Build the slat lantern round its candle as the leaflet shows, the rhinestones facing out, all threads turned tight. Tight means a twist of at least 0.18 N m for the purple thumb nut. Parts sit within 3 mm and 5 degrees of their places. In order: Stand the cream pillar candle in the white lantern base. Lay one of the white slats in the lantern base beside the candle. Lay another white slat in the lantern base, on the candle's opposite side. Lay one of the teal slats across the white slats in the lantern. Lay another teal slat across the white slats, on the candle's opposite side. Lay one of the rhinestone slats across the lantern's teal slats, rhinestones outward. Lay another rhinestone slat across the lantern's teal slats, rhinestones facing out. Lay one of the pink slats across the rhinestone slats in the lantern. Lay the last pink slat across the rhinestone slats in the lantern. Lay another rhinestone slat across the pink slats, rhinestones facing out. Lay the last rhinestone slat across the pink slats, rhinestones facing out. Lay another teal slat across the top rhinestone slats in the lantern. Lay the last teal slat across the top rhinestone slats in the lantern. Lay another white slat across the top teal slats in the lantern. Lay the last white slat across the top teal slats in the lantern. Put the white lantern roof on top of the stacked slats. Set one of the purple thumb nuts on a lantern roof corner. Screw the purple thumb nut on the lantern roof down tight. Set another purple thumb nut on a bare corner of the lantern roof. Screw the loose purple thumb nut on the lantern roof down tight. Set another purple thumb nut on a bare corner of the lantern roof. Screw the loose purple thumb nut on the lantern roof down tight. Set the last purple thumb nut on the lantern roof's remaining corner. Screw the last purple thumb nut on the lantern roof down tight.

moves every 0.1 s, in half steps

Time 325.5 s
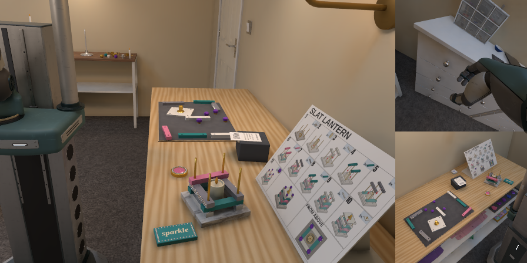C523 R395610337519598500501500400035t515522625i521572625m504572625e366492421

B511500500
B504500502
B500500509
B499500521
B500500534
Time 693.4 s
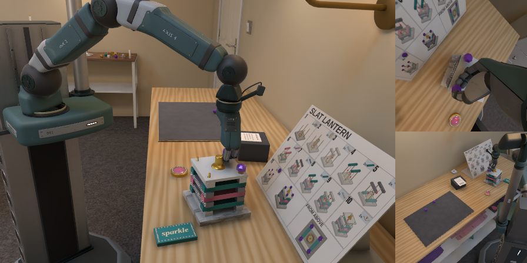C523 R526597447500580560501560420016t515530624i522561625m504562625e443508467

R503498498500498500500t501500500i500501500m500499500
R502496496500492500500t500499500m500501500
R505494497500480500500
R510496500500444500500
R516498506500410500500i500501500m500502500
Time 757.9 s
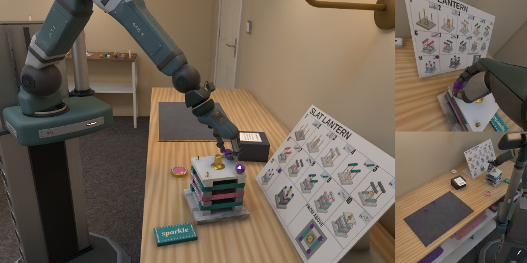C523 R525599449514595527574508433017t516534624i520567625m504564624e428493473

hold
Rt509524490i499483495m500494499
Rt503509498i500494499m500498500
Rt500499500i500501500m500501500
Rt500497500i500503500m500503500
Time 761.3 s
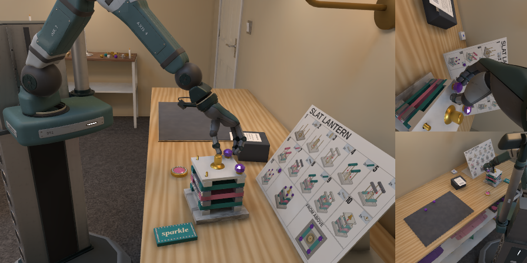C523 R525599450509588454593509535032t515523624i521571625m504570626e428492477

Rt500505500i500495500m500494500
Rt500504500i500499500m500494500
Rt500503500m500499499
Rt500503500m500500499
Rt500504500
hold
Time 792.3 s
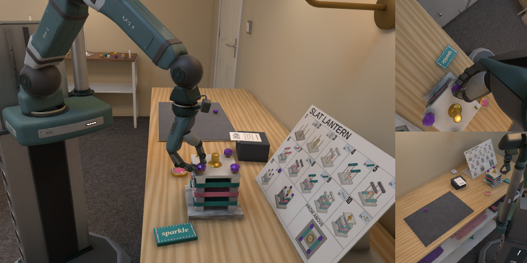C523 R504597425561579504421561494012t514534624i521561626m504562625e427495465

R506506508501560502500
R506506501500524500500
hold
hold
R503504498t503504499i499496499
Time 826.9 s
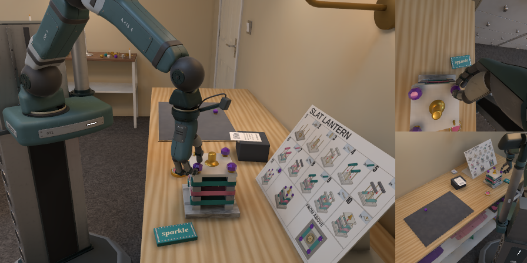C523 R503597424529580553461560430019t515531624i521564625m504565625e428498460

R519500496499388498500
R520500500500386500500t500499500
R519500506500384500500
R519500509500386500500
R514500510500406500500
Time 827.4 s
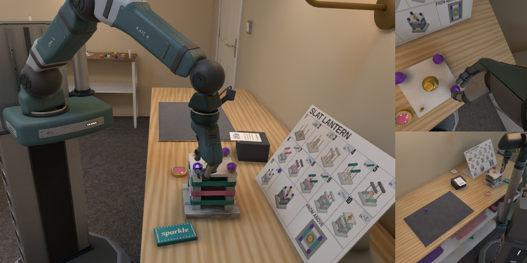C523 R506597425468580551542560432022t515528625i521565625m504565625e436505457

R509500509500426500500
R504500509500436500500
R504500509499440498500
R504500509499442498500
R503500510500440500500
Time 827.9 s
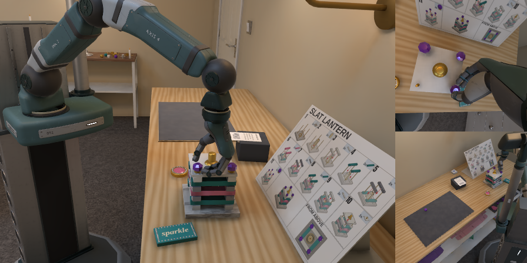C523 R507597426445580523574560469022t515528625i521565625m504565625e439508458

R503500510500440500500
R500500510500440500500
R498500511500440500500
R498500511500440500500
R497500510500440500500
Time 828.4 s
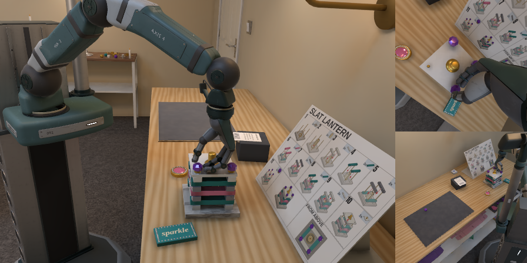C523 R507597428441580489579560514022t515528625i521565625m504565625e440507461

R496498508501444502500
R496498505501464502500
R500500503500488500500
hold
hold
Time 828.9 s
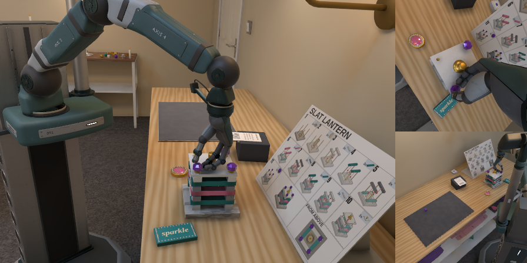C523 R507597428446580474572560535022t515528625i521565625m504565625e440506463

R496504498t500506500i500495500m500495500
R493508497
R493508497i500495500m500495500
R496504498500502500500t500501500i500499500m500499500
R495504496500504500500t500506498i500497499m500498499
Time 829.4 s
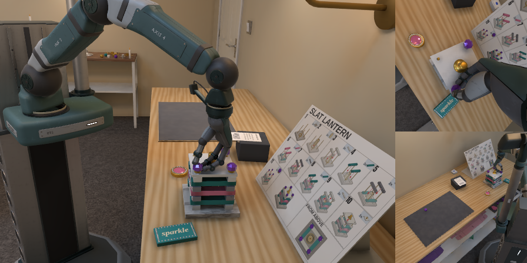C523 R506598428446580474572560534015t515532625i521562626m504562626e439506462

R495504496501510502500t501508498i500496499
R497504495501526502500
R497504492500542500500t501506498i500495498m501497498
R497504490500554500500
R497504490501560502500m501496499
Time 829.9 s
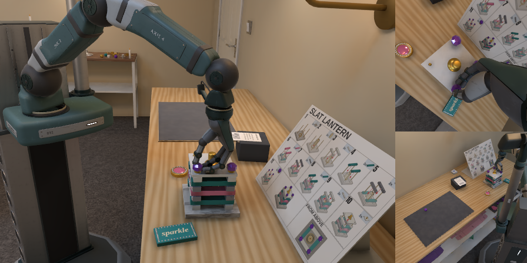C523 R506598427440580493580560508014t515533624i522562625m504563625e440507461

R497504490501562502500
R496504491500564500500
R493504490500564500500
R493504490500564500500
R491504491500562500500
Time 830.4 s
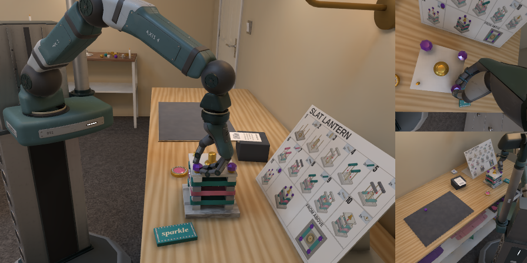C523 R506598426447580527571560463013t515533624i522561625m505562625e439507458

R493504493500562500500
R491504494501562502500
R491504494501562502500t502506499i499498500
R489504495500562500500
R488504496500568500500
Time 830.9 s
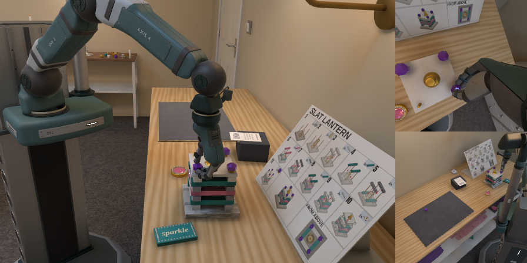C523 R505598425470580552540560431013t515533624i521561625m505562625e436505457

R486504498500586500500
R483504497500608500500
R481504501501616502500
R482504506501610502500
R489504505501570502500
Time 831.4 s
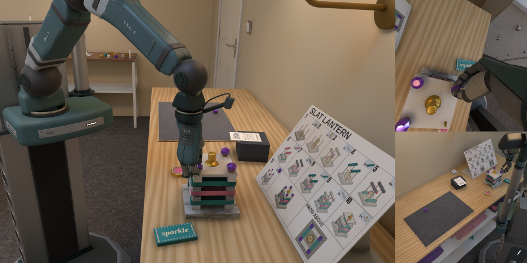C523 R503597424524580555469560427012t515534624i521560625m505562626e429499459

hold
hold
hold
R501502502500502500500t501502499m500498499
R500500500t501500500i501500500m501500500
R499498498t500498500i500502500m500502500
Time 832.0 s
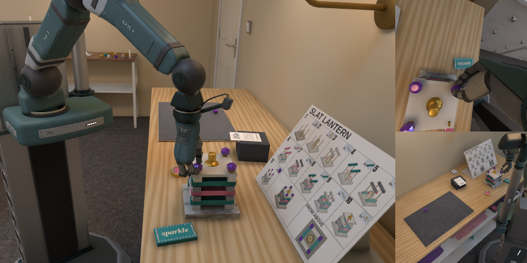C523 R503597424527580554464560429012t515534624i521561625m505562625e429498460

R500496497t500496500i500505500m500505500
R500496497t500489500i499510500m500510500
Rm500508500
hold
Ri500502500m499501500
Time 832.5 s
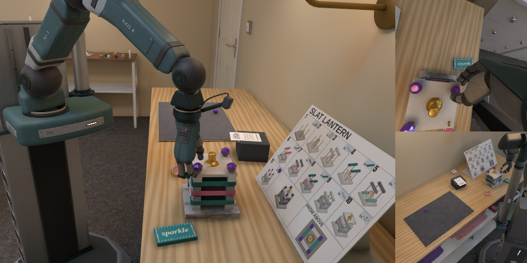C523 R503597424527580554464560429032t515523624i521571625m505571625e428498460

R500496500
R500472500499492498500
R501450502497482495500
R501460502492460489500
R502484503487440485500
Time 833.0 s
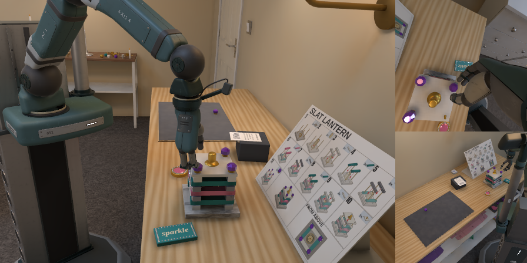C523 R503589424522581555479559422034t515522624i521571625m504571625e425495462

R505498504482430486500
R506500505480428485500
R505500507478430486500
R503500508476430490500
R503500508474430491500
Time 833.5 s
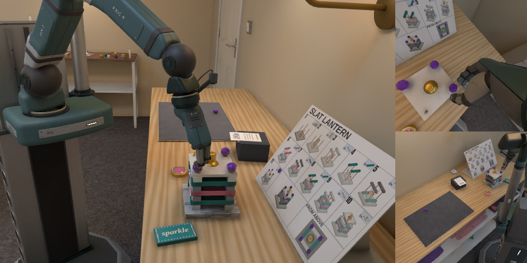C523 R504590425497589545540542419034t515522624i521571625m504571625e422492464

R503502510471430491500
R503502510470432492500
R503502510467432494500
R503502510464434494500
R499504513462436495500
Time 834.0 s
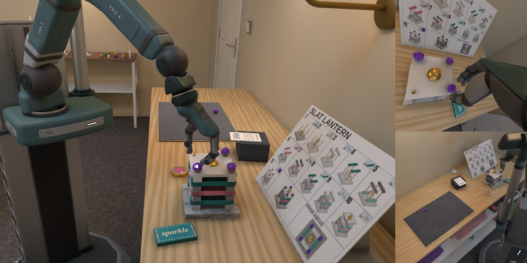C523 R504590426485598509586518452034t515522624i521571625m504571625e418488468

R499516513466442497500
R500532510470452499500
R502540506482472498500
R500536503
R498522501500498500500
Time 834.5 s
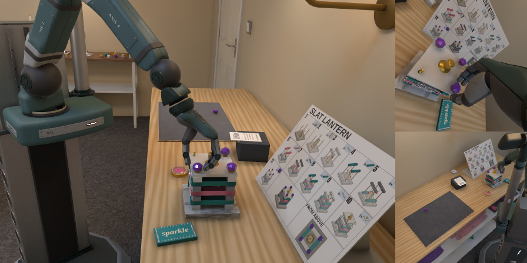C523 R504598427488598483598508481034t515522624i521571625m504571625e419489469

hold
hold
hold
Rt500505500i501496500m500495500
hold
R500500500500500500500t500505500i500496500m500495500
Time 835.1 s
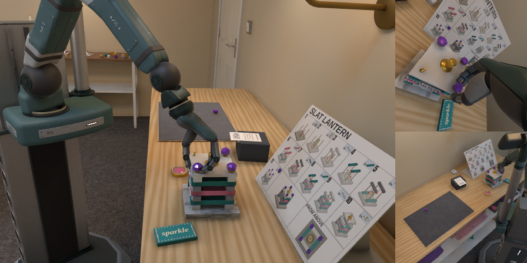C523 R504599427488598483598509481027t515526624i521569625m504568625e420489469

Rt500504500i499500500m500495500
Rt500504500i500501500m500495500
Rm500500499
Rt500504500m500501499
Rt500505499i500495499m500496499
Rt501516495i499488497m501491498
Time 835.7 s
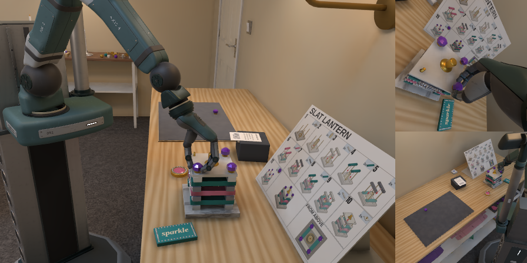C523 R504599427488598483598509481020t516531624i521568625m504565626e420489469

Rt501517494i499487497m501490497
Rt502519493i499487496m501490496
Rt502520492i499487496
hold
R500498500
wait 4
R500496500
hold
hold
R499498498509516499500
R498498497518532494500
